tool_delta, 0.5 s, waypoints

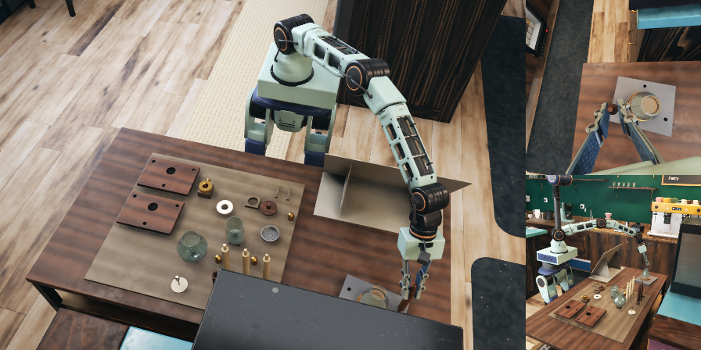R 406 1114 508, 1 91 -41, -100 0 -3, 18. Base. Camera 2060, 1 78 63, 100 -1 0

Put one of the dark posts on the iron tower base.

R495500511500500500482 B500500500
